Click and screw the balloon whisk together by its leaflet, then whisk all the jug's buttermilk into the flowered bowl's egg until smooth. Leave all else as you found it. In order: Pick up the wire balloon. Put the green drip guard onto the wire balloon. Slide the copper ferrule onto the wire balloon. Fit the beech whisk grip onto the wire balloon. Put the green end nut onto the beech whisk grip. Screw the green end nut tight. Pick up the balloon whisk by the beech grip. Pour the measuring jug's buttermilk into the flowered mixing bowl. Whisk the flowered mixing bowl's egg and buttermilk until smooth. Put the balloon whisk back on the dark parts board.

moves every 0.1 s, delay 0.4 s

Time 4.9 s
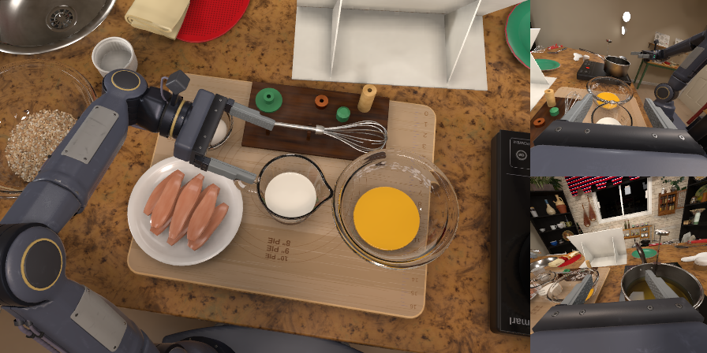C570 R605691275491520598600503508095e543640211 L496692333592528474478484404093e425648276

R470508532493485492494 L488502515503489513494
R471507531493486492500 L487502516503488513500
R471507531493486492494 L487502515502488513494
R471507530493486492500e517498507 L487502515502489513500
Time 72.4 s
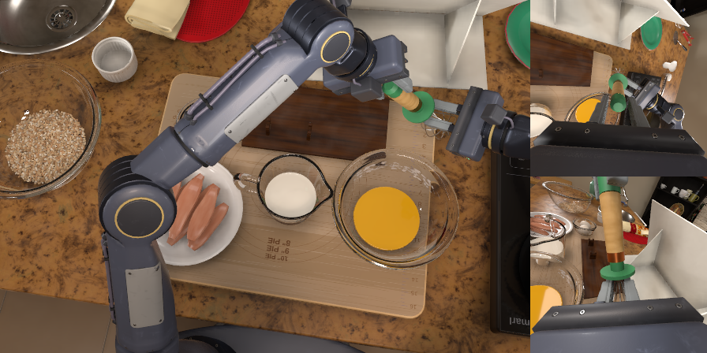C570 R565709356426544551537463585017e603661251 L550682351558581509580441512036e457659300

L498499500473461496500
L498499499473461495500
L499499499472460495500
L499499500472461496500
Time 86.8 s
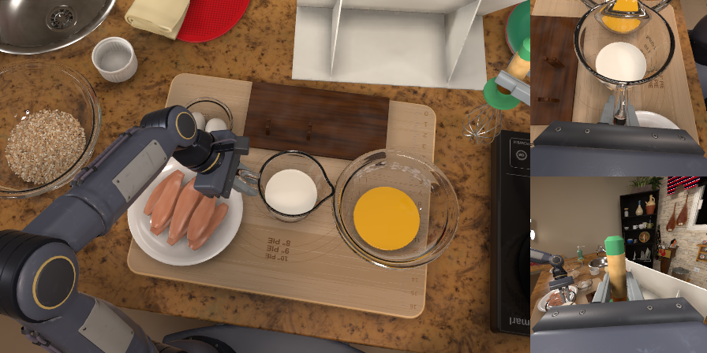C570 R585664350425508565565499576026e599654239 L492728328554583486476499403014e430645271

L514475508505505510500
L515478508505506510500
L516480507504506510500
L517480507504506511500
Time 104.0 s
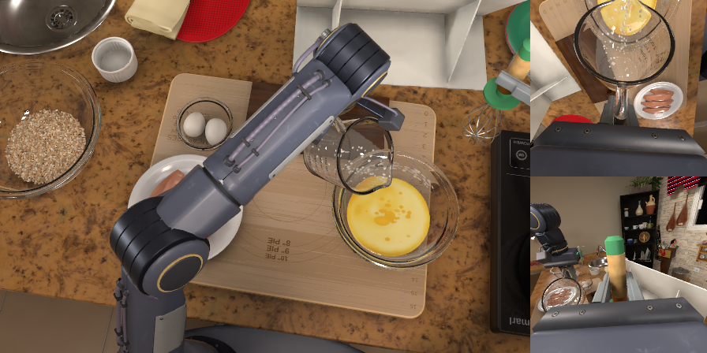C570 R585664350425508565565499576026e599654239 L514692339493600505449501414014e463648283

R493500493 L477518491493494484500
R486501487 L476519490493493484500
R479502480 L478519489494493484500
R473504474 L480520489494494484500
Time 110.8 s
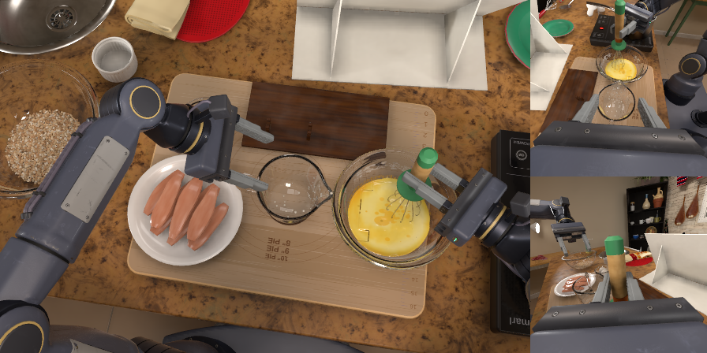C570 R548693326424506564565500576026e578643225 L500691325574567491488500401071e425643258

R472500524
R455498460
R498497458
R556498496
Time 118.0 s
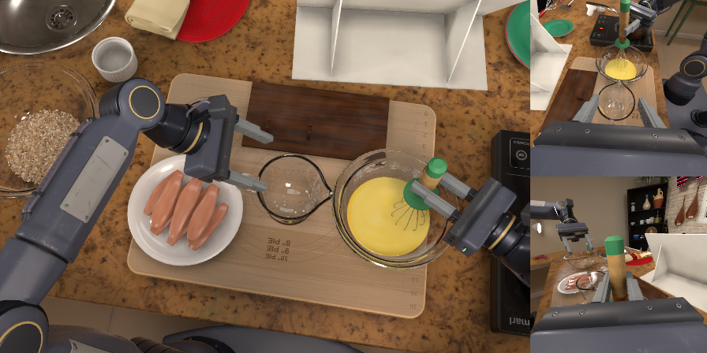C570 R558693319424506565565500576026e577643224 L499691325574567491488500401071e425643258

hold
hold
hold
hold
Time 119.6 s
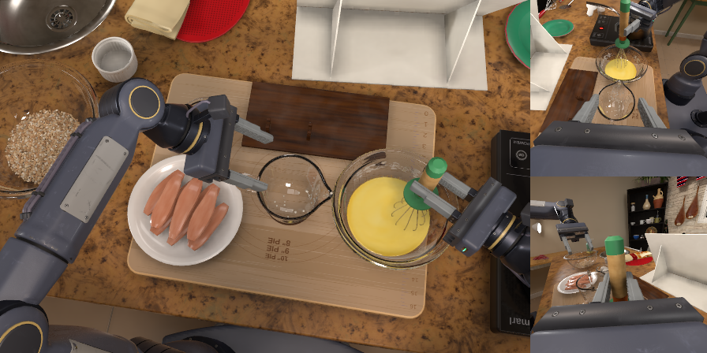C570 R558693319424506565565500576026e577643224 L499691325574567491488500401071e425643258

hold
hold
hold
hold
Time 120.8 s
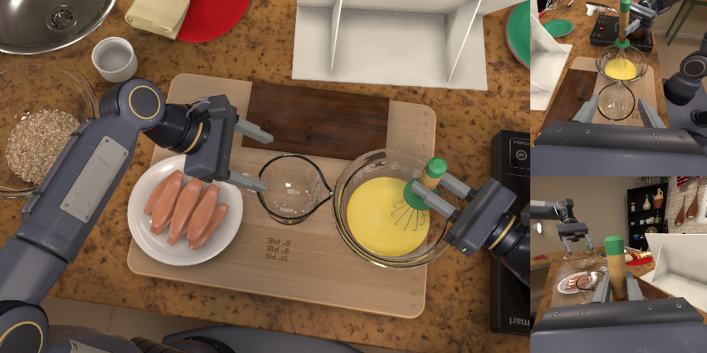C570 R558693319424506565565500576026e577643224 L499691325574567491488500401071e425643258

hold
hold
hold
hold
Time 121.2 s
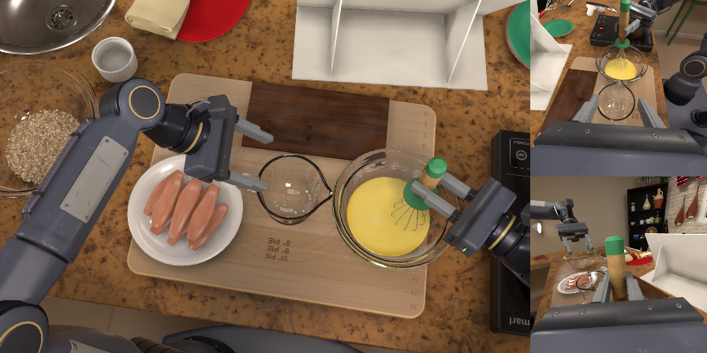C570 R558693319424506565565500576026e577643224 L499691325574567491488500401071e425643258

hold
hold
hold
hold
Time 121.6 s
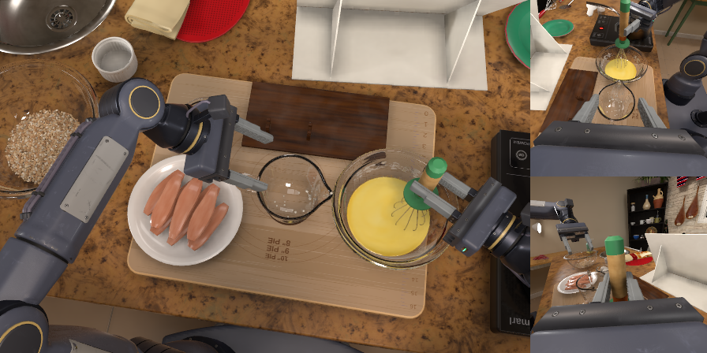C570 R558693319424506565565500576026e577643224 L499691325574567491488500401071e425643258

hold
hold
hold
hold
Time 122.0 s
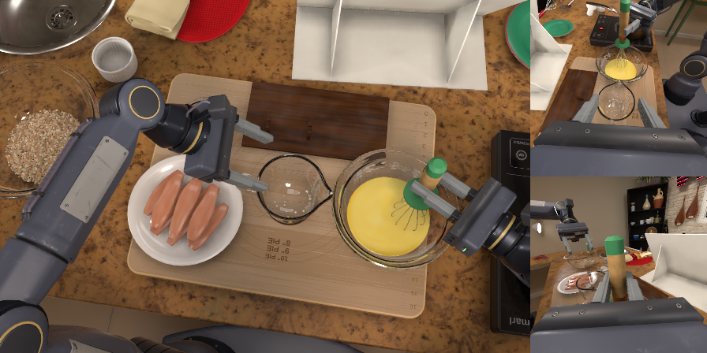C570 R558693319424506565565500576026e577643224 L499691325574567491488500401071e425643258

hold
hold
hold
hold
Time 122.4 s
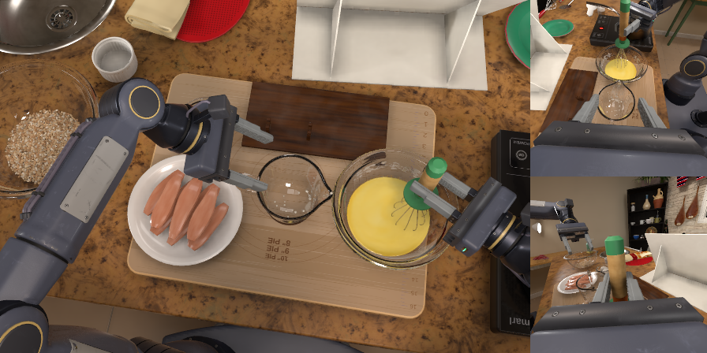C570 R558693319424506565565500576026e577643224 L499691325574567491488500401071e425643258

hold
hold
hold
hold
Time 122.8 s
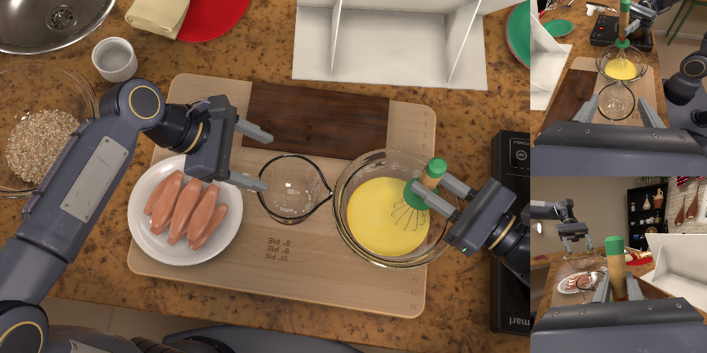C570 R558693319424506565565500576026e577643224 L499691325574567491488500401071e425643258

R465499521
R439499531
R469499484
R515499439
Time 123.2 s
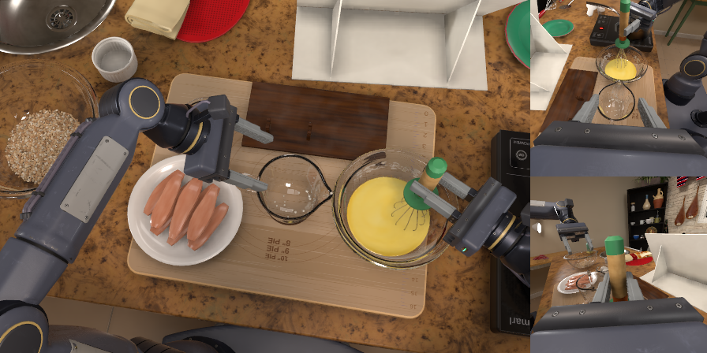C570 R558693319424506565565500576026e577643224 L499691325574567491488500401071e425643258

R532498481
R529499549
R490501541
R444499483
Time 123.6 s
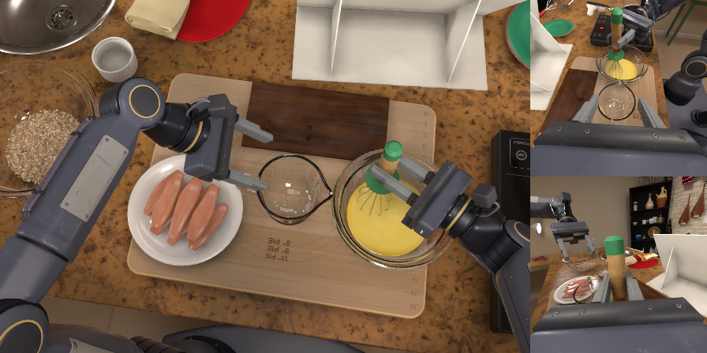C570 R546693319425506565566500575026e571641218 L499691325574567491488500401071e425643258

R478497459
R550499471
R542501514
R479501552
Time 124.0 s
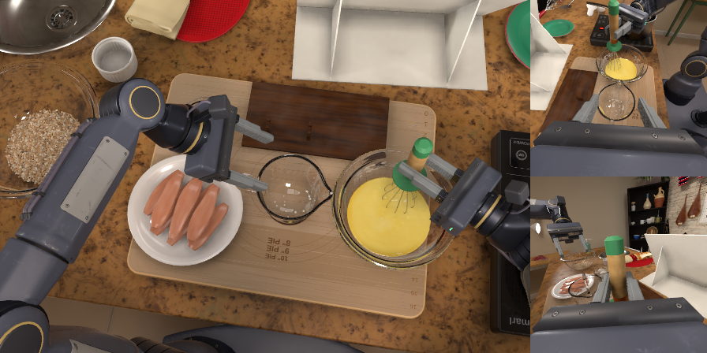C570 R543693323424506565565500576026e576642222 L499691325574567491488499401071e425643258

R459499514
R481499445
R518497454
R545498522
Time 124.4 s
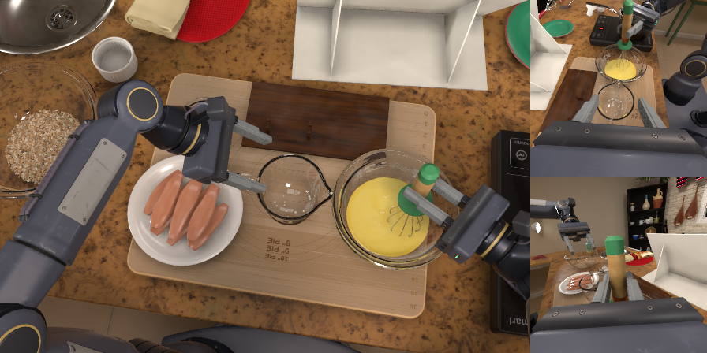C570 R553693323424506565565500576026e581644227 L499691324574567491488500401071e425643258

R517502548
R451501516
R456498475
R526499453
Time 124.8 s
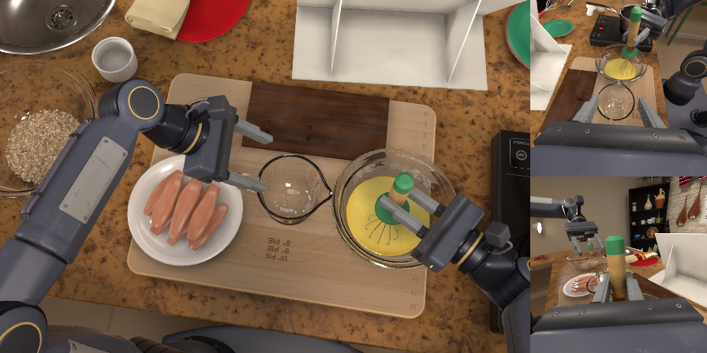C570 R550692315425506566566499575026e577643223 L498690323574567491488500401071e425643258

R547499487
R507500550
R471500540
R463499470
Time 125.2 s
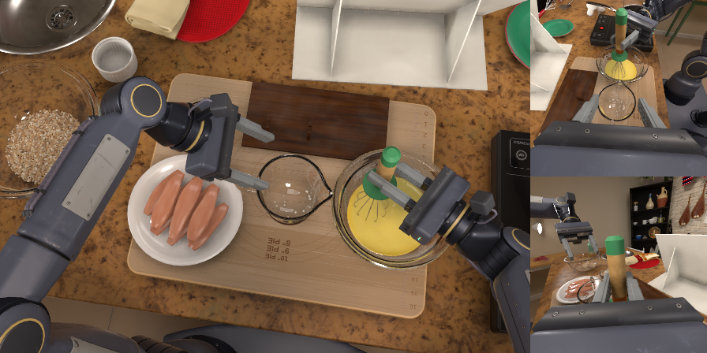C570 R549693316425506566566500575026e573642219 L498690324574567491488500401071e425643258

R490498444
R541498492
R543500533
R478502536
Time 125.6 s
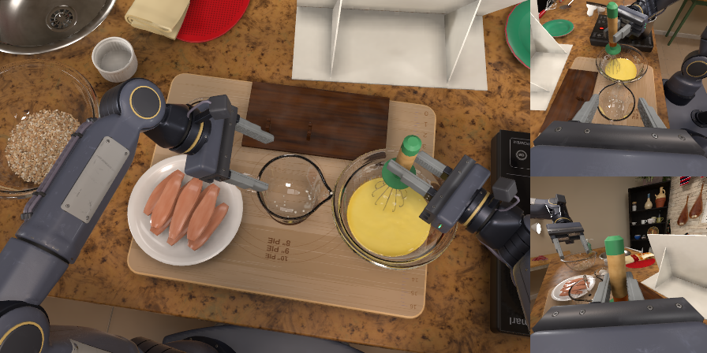C570 R545693321424506565565501576026e576642221 L499691326574567491488499401071e425643258

R446499502
R498499454
R537498460
R527499529
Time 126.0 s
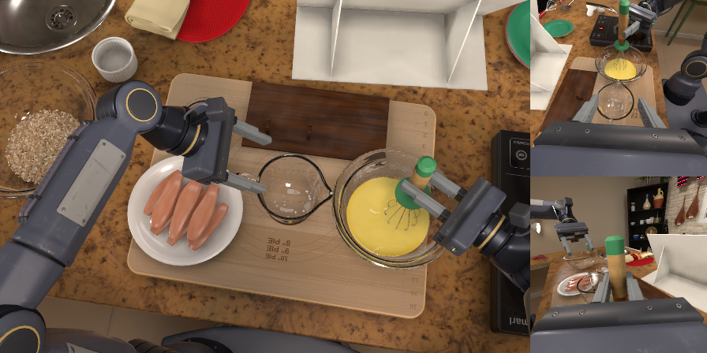C570 R554693325424506565565500576026e580643226 L499691325574567491488500401071e425643258

R493501553
R458500497
R471498454
R534497475
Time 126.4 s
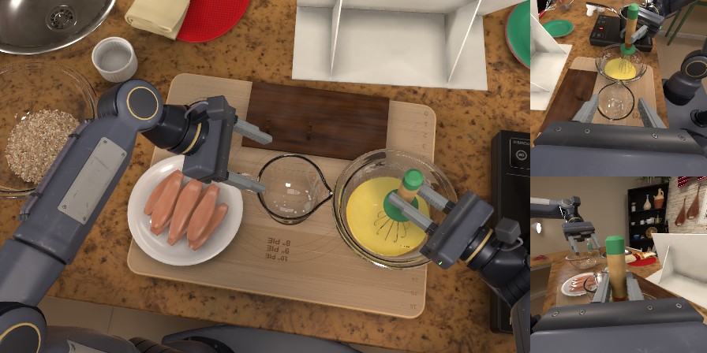C570 R553693316425506566566500575026e577643223 L498690324574567491488500401071e425643258

R550500515
R492503542
R451500521
R483498458e470493468
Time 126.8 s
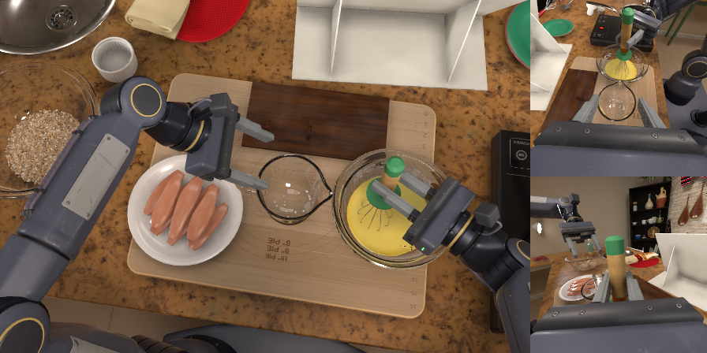C570 R549692316425506566566499575026e574642219 L498690323574567491488500401071e425643258

R523498448
R533499512
R517500557
R469501520
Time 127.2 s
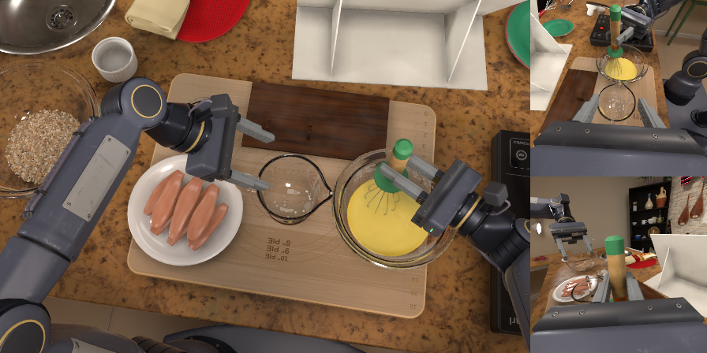C570 R544693324424506565565500576026e574642219 L499691325574567491488500401071e425643258

R450499470
R508497461
R554498487
R519502533
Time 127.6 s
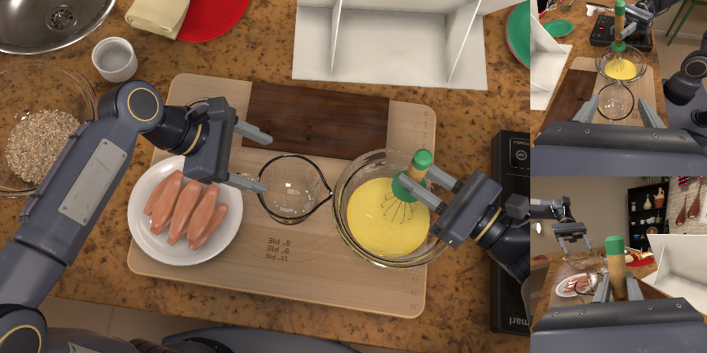C570 R548694326424506564564501576026e579643226 L500691326574567491488499401071e425643258

R466501545
R465499487
R496498438
R529497478
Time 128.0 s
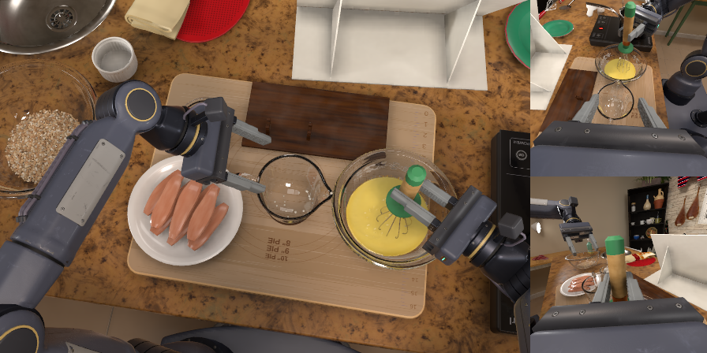C570 R556693319425506566566500575026e578643224 L499691324574567491488500401071e425643258

R542499541
R493502539
R441500499
R481498463
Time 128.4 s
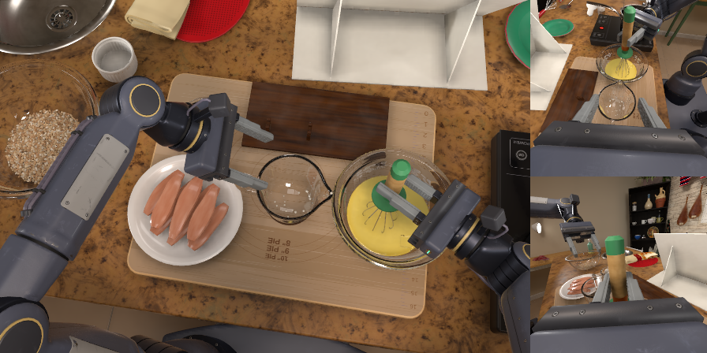C570 R547693313425506566566499575026e573642219 L498690324574567491488500401071e425643258

R544499459
R536500511
R490500557
R465499516
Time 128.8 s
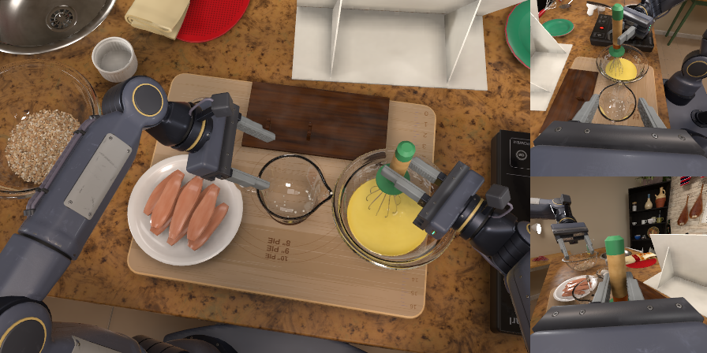C570 R541693322424506564565500576026e575642220 L499691325574567491488500401071e425643258

R468498448
R508497456
R554499514
R521502540
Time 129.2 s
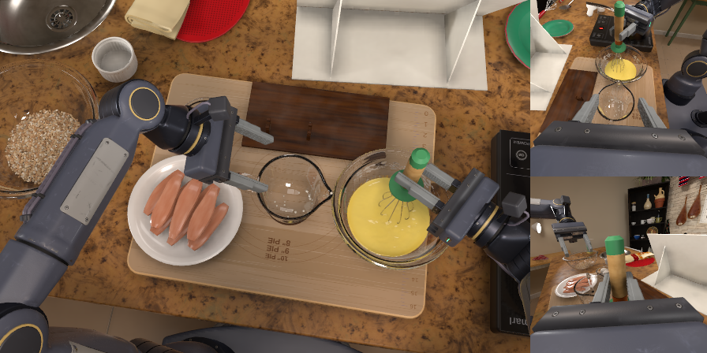C570 R549693329424506564564500577026e580643226 L499691325574567491488500401071e425643258

R451502527
R458498483
R520498444
R540498484
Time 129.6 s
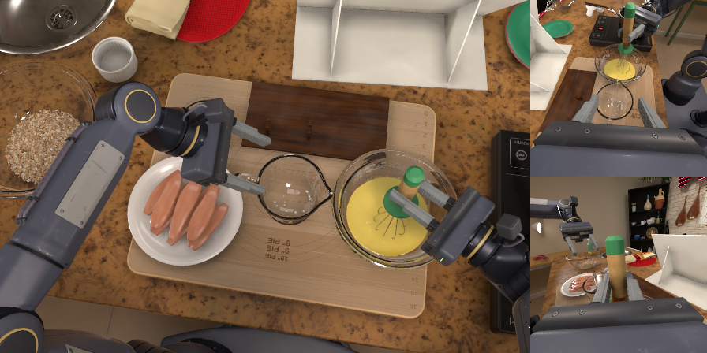C570 R555694324424506564565500576026e579643226 L499691325574567491488500401071e425643258

R516500552
R477501536
R451499467
R486496454
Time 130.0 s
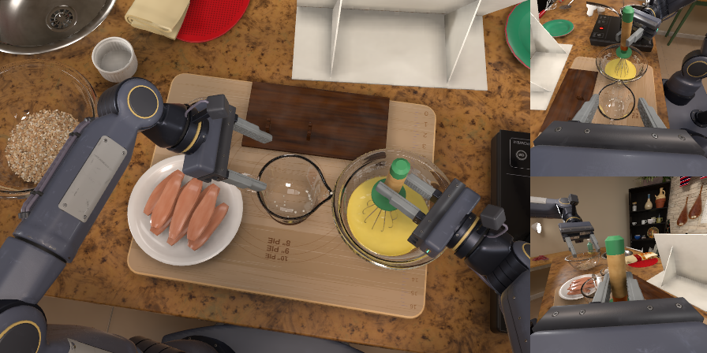C570 R552693314425506566566500575026e574642220 L498690324574567491488500401071e425643258

R547498489
R558502512
R527503508
hold
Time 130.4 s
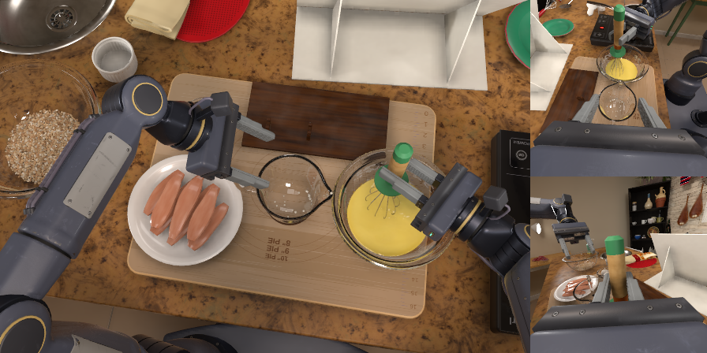C570 R542693317424506565565500576026e573642217 L499691325574567491488500401071e425643258

hold
hold
hold
hold
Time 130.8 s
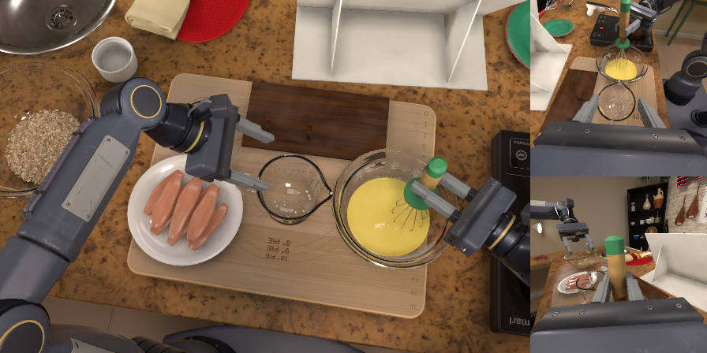C570 R559693319424506565565500576026e578643224 L499691325574567491488500401071e425643258

hold
hold
hold
hold
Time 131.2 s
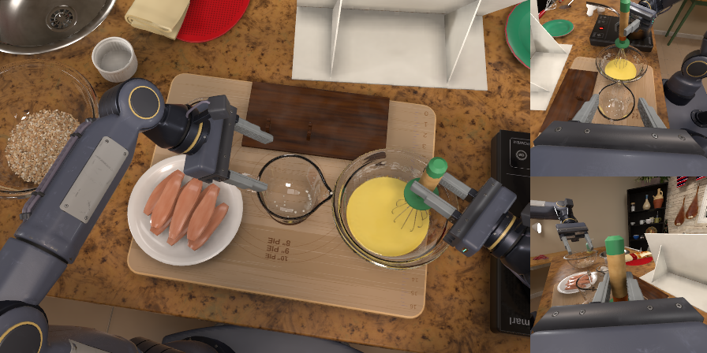C570 R559693319424506565565500576026e578643224 L499691325574567491488500401071e425643258

hold
hold
R465498521
R438498532
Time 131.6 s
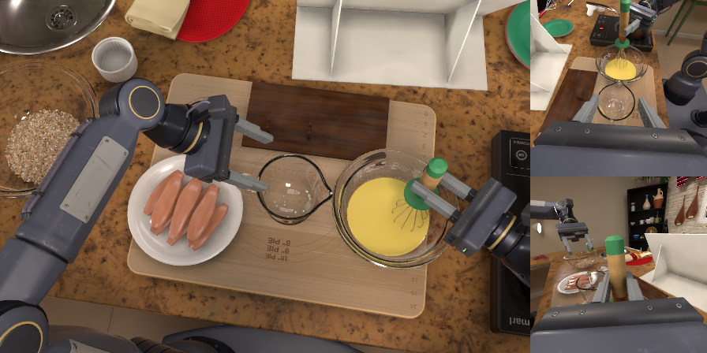C570 R559693319424506565565500576026e578643224 L499691325574567491488500401071e425643258

R466500485
R515500439e464493459
R535497481
R528499549
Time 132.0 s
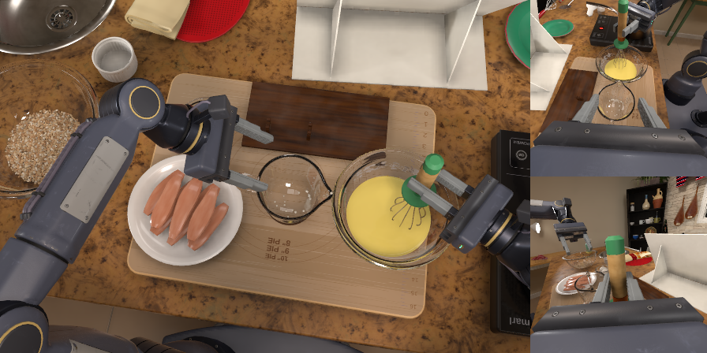C570 R549693326424506565565500576026e580643227 L499691324574567491488500401071e425643258

R484501537
R444500482
R486497459
R554498475
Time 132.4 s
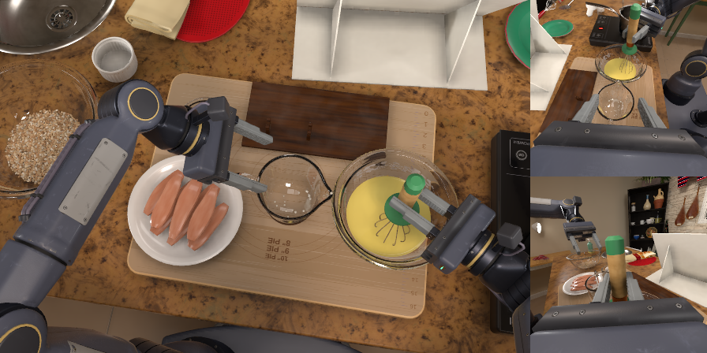C570 R554693324424507565565500576026e580643226 L499690324574567491488500401071e425643258

R536501520
R476501552
R460499505
R486499440
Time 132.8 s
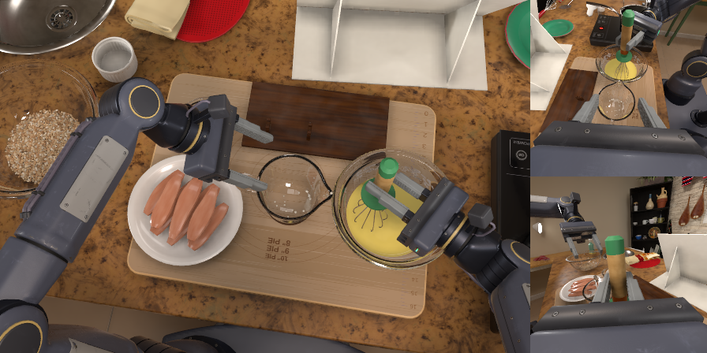C570 R552693316425506566566499575026e574642220 L498690324574567491488500401071e425643258

R524497463
R546498532
R506502545
R443501507
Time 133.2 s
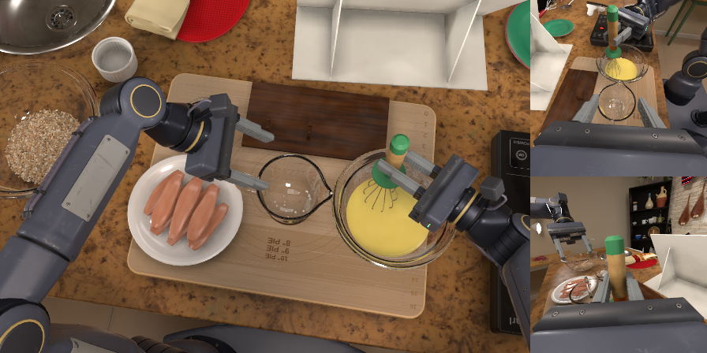C570 R545694321424506565565500576026e573642217 L499691325574567491488499401071e425643258

R467497468
R539498454
R543500498
R496501557
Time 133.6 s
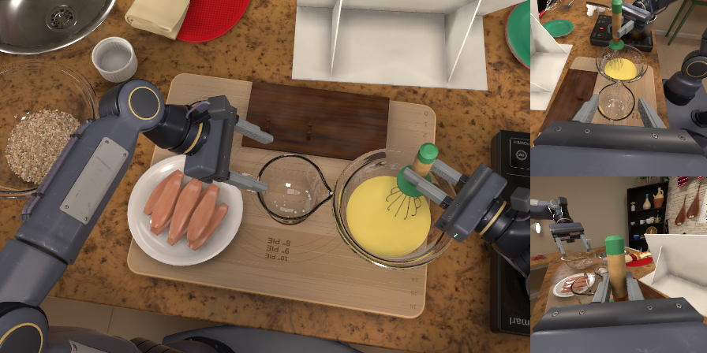C570 R549694326424506564565501576026e578643224 L500691325574567491488499401071e425643258

R467500530
R465498454
R499497448
R550498503
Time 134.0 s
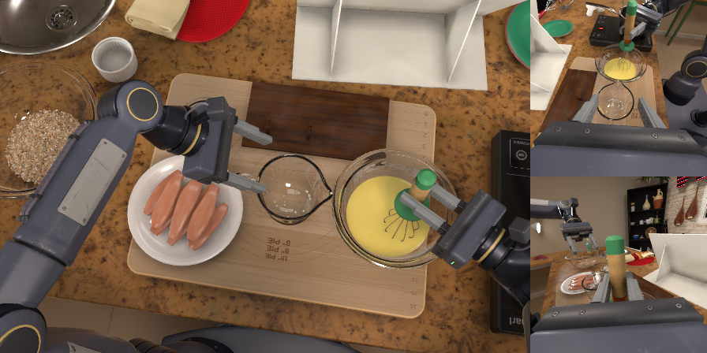C570 R551693327424506565565500576026e581644228 L499691324574567491488500401071e425643258

R533501538
R461502532
R452498492
R510499447
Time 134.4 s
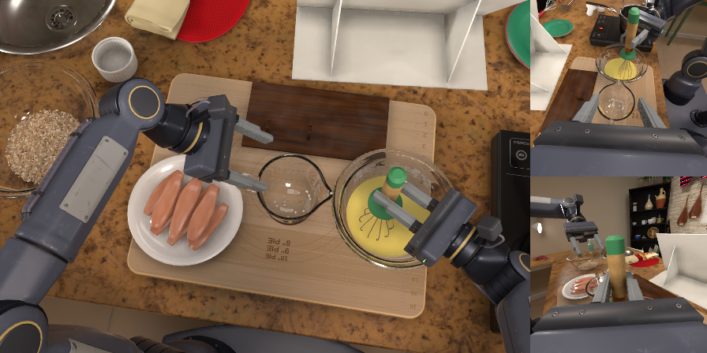C570 R553692318425506566566499575026e576642221 L498690323574567491488500401071e425643258

R540499471
R521499545
R485501547
R452500480
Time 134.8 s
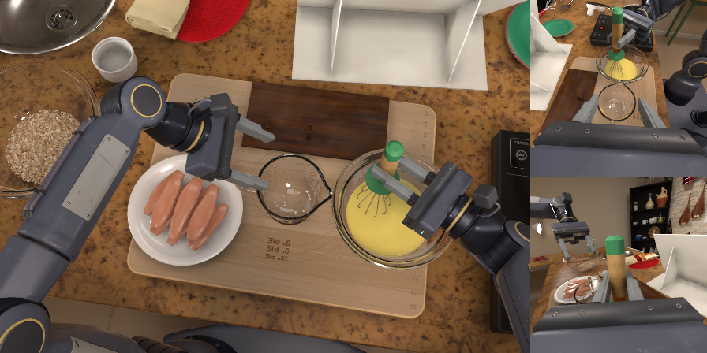C570 R544693320424506565565500576026e573642218 L498691325574567491488500401071e425643258

R480497452
R547497482
R543501523
R474503544
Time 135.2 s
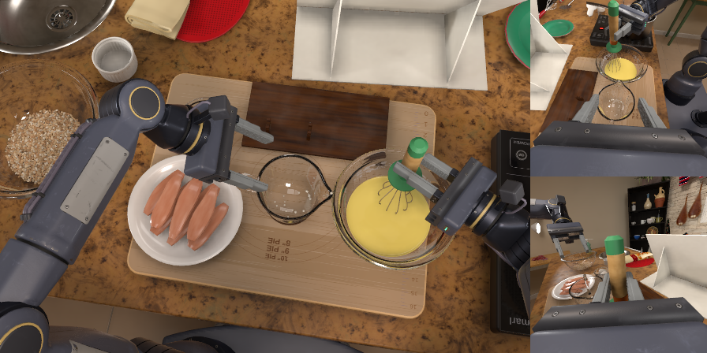C570 R544694323424506565565501576026e577643222 L499691326574567491488499401071e425643258

R453499509
R494499446
R529498458
R534498531
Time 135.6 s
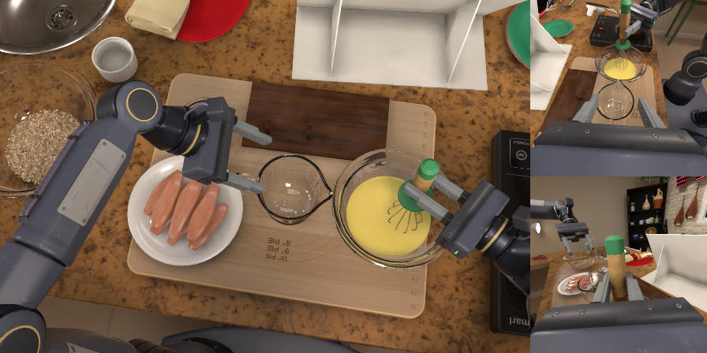C570 R553694324424506565565500576026e580643227 L499691325574567491488500401071e425643258

R505501552
R453501504
R461498464
R532498464
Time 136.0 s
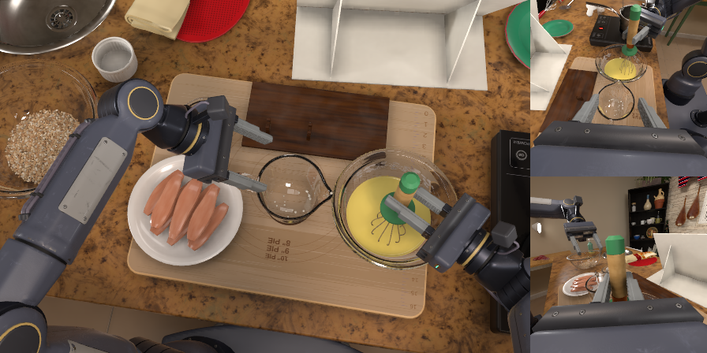C570 R552693316425506566566499575026e578643223 L498690323574567491488500401071e425643258

R550500501
R498501546
R461500531
R473499459
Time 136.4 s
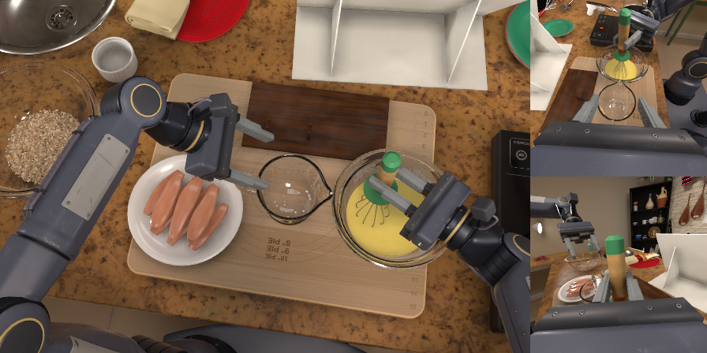C570 R549693316425506566566499575026e574642218 L498690324574567491488500401071e425643258

R510497447
R542497508
R524501546
R458503521
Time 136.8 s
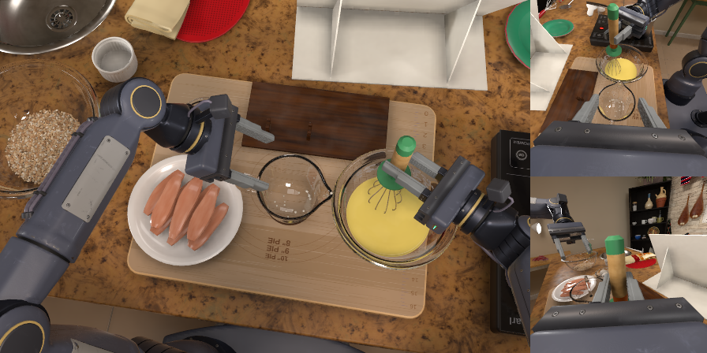C570 R545694320424506565565500576026e576643220 L499691325574567491488499401071e425643258

R453498478
R520498453
R548499481
R512500544
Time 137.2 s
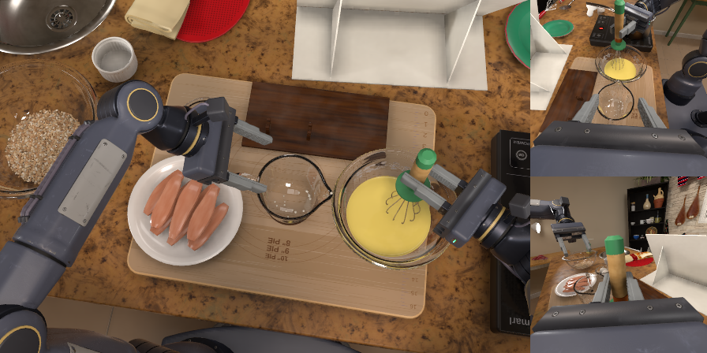C570 R547694326424506564565501576026e579643225 L500691325574567491488499401071e425643258

R474500546
R462499479
R486498442
R535497484
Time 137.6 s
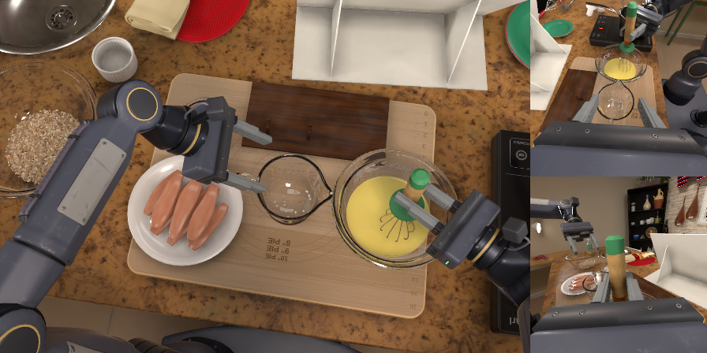C570 R554693319425506565566500576026e579643225 L499690324574567491488500401071e425643258

R546500530
R486503538
R446500506
R490498458
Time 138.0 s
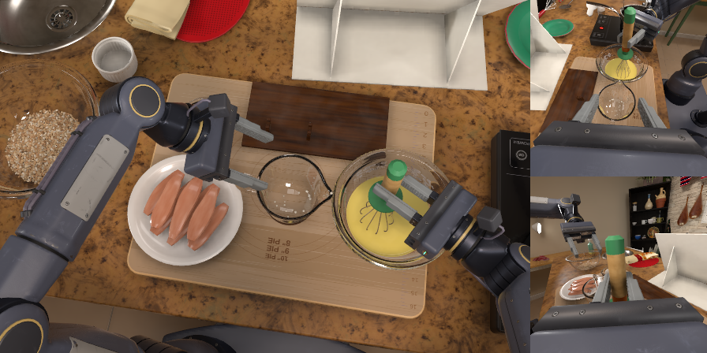C570 R550692316425506566566499575026e575642219 L498690323574567491488500401071e425643258

R536498456
R530499521
R498500555
R460500503
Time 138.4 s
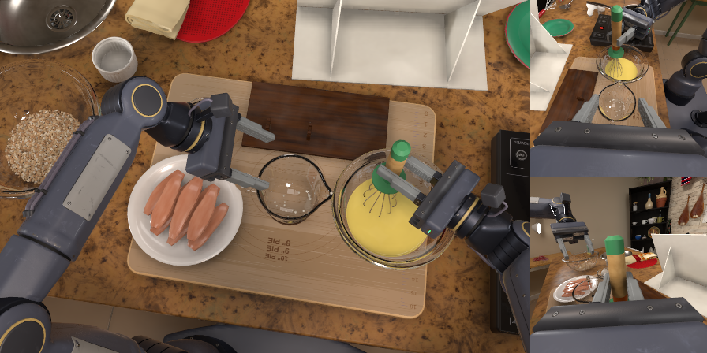C570 R543693323424506565565500576026e575643219 L499691325574567491488500401071e425643258

R464498455 L498499498
R520497471
R559500504
R542503512
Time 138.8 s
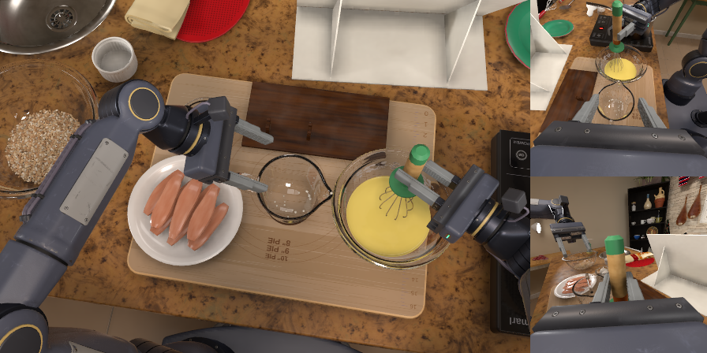C570 R546694325424506564565501576026e578643224 L499691326574567491488499401071e425643258

R513501504
hold
hold
R500499499
